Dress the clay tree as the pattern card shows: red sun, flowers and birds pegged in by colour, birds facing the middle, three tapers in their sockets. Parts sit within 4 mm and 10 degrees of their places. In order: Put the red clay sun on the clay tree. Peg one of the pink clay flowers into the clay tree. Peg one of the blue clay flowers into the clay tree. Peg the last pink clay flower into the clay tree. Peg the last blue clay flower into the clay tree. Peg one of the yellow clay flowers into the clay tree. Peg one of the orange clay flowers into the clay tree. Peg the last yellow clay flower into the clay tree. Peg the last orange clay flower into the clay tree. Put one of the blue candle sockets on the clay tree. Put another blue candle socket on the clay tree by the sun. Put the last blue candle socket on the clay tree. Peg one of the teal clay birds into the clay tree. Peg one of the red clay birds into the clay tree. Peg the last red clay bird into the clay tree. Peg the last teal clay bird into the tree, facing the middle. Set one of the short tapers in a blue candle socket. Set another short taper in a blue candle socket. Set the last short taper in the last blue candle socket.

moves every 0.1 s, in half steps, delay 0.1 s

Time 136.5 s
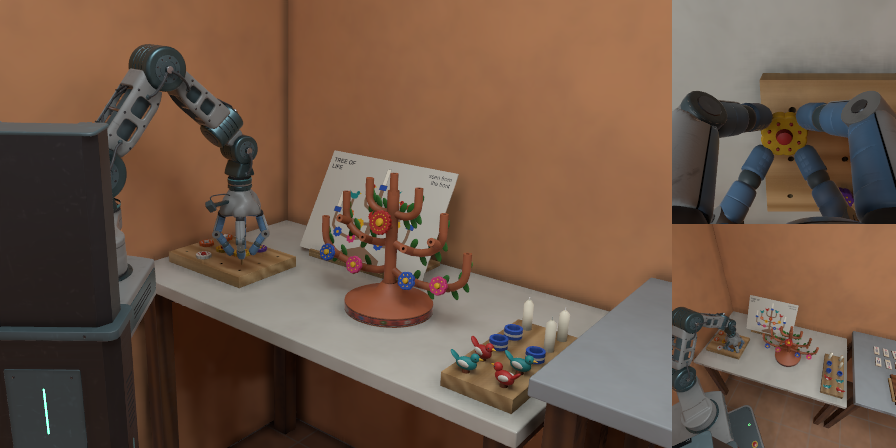C518 R446655683502600502491498600035t500473656i528500657m500527657r473500657e404539646

R560438432518500484500
R561442428521500483500
R561448424523500481500
R562452420523500481500
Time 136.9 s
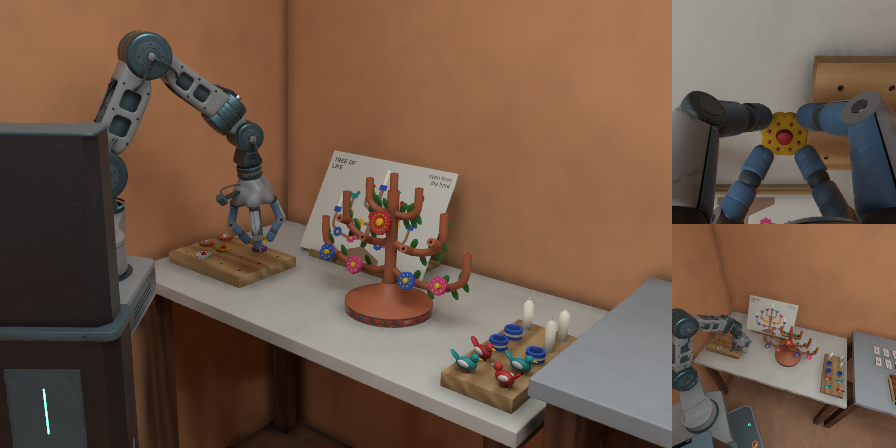C518 R457643671512598514490487599035t500473656i528500657m500527657r473500657e401533635

R562456418523500481500
R564460418523500481500
R564464416523502483500
R564468414523502483500
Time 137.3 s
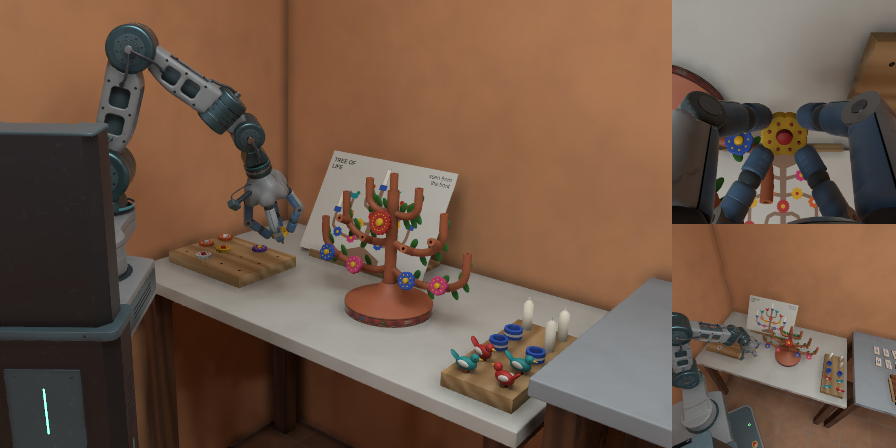C518 R473632651527591533487470594035t500473656i528500657m500527657r473500657e400529623

R568472415523500481500
R570474417523500481500e558514449
R574478417525500481500e565522438
R574482421525500481500e574526430
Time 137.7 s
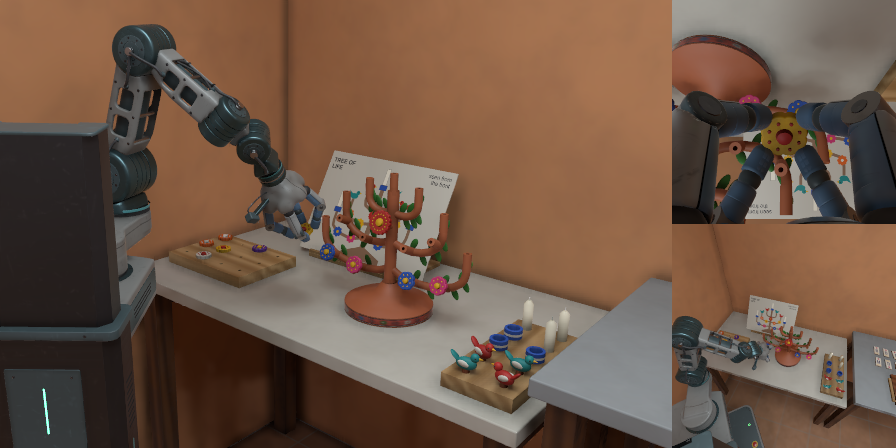C518 R486626636538581545483458589035t500473656i528500657m500527657r473500657e408530616

R581484422523500479500
R585486427523500479500
R588490434525500481500
R593492440525500481500
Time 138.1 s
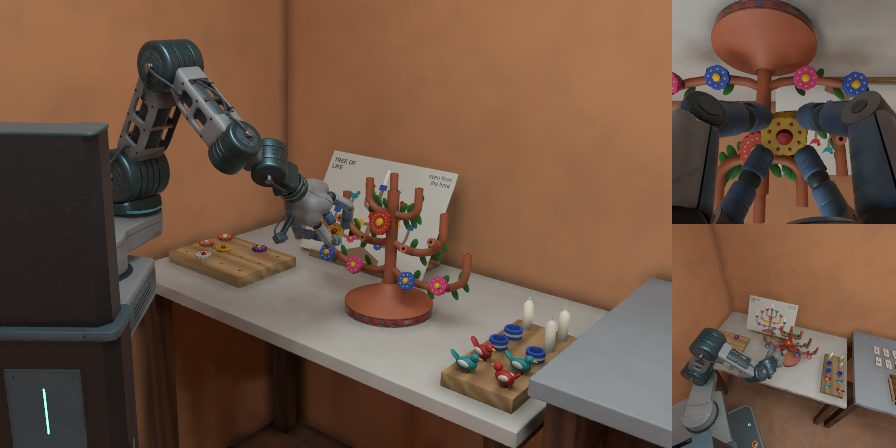C518 R506622617549564559475446580035t500473656i528500657m500527657r473500657e429539595

R598494449523502481500
R601496458523502481500
R601496472518500484500
R597498483512500489500
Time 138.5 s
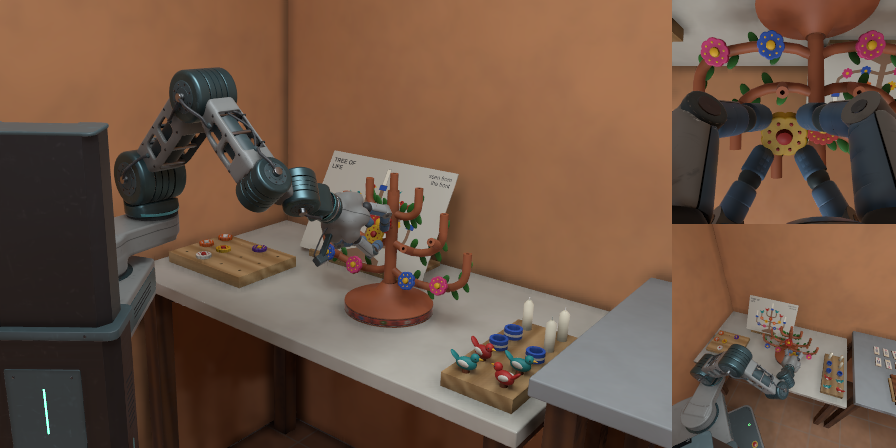C518 R527620607557546568467437570035t500473656i528500657m500527657r473500657e447552579

R579500497
R556502506502502498500
R529502506
R509500505
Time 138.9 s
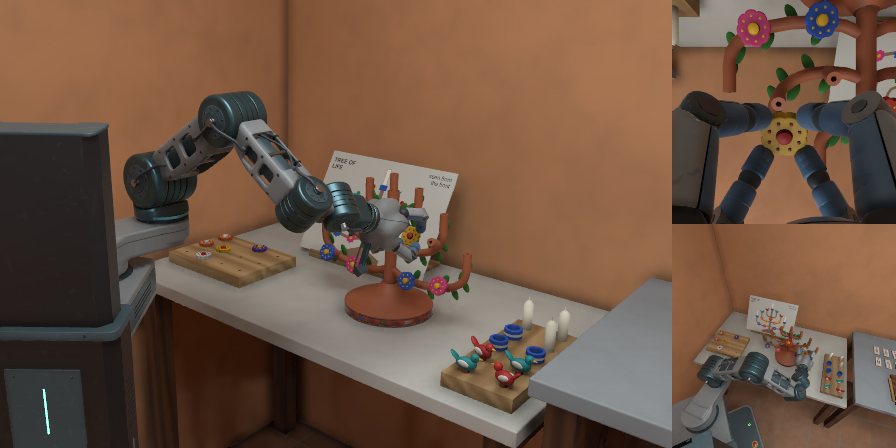C518 R541620605558542570464436568035t500473656i528500657m500527657r473500657e455557576

hold
hold
R510506514
R521514525502500498500
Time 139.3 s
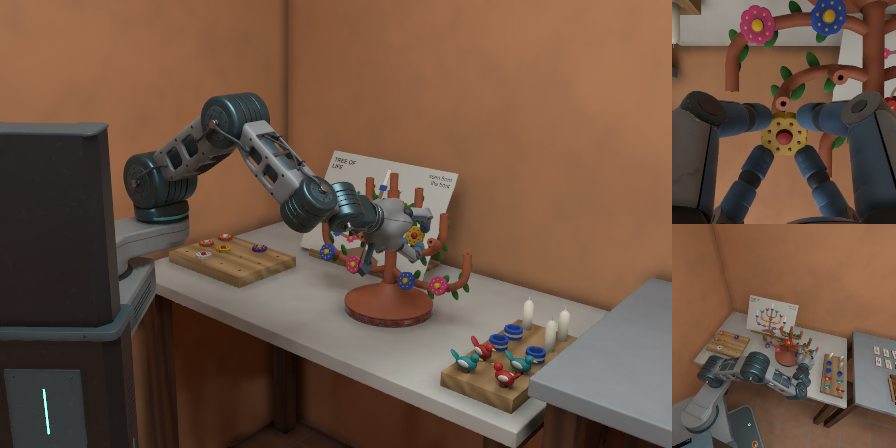C518 R542620606558542570465436568035t500473656i528500657m500527657r473500657e456557577

R520514527
R518512519
R512508516
R512508514
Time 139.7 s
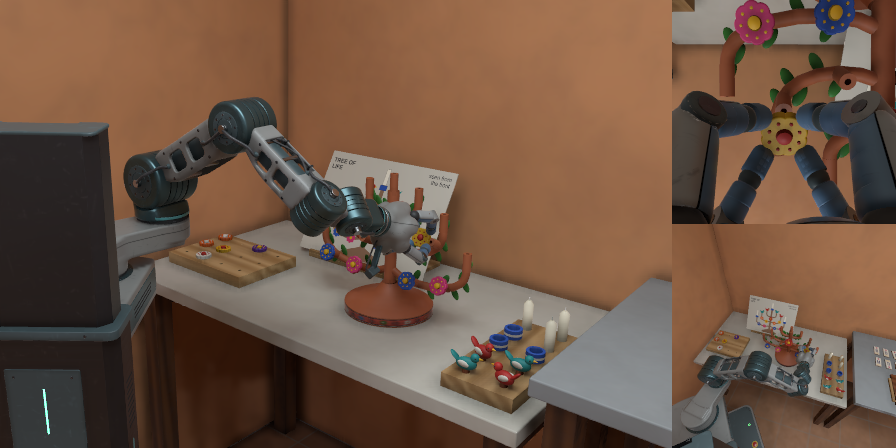C518 R546622611558541570464435567035t500473656i528500657m500527657r473500657e459560578

R512508516
R512508516
R512508518
R512508516
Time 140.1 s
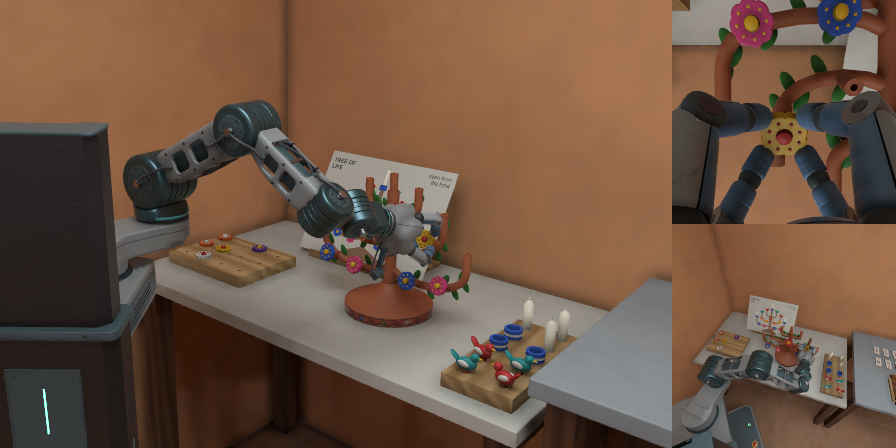C518 R549625614558541570464435567035t500473656i528500657m500527657r473500657e461562580

R510508514
R509506511
hold
R502500502502500500500
